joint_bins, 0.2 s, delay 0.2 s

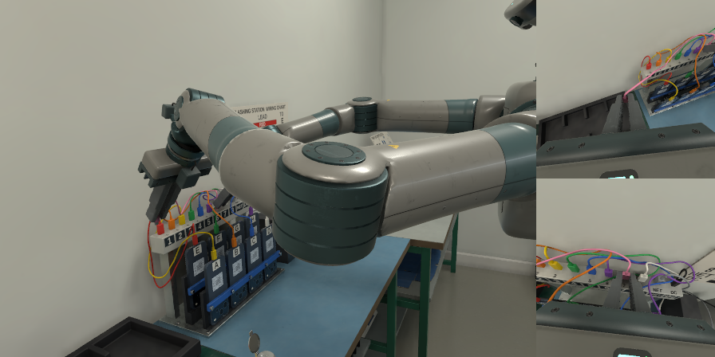R joints 94 4 -100 72 -128 68 -101, 845 58 259, 71 0 -71, 0 -100 0, 16. L joints 87 65 -73 101 -106 67 -154, 733 415 343, 63 -13 -77, -21 -98 0, 12. Torso joints 704. Base. Camera 151 959 566, 49 -84 -21, -87 -49 -5

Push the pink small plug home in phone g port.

128 128 128 129 127 128 129 54 128 128 128 128 128 128 128 0 128 128 128 128
